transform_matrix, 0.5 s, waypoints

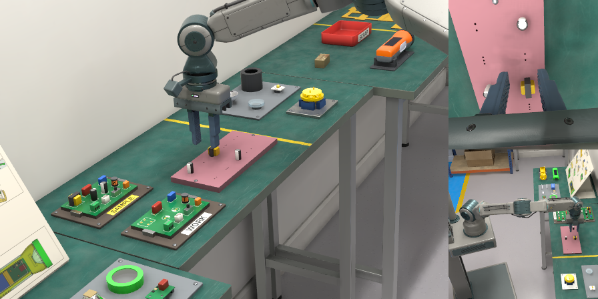R 688 -185 62, 1 -1 -100, 96 -27 1, 34. Camera 228 1155 700, 27 -86 -42, -96 -27 -7
matrix: 0.265 0.964 0.008 0.688 0.964 -0.265 -0.006 -0.185 -0.003 0.009 -1.000 0.062; gripper: 0.034

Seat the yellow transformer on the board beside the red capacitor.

matrix: 0.262 0.965 0.009 0.684 0.965 -0.262 -0.003 -0.218 -0.001 0.009 -1.000 0.055
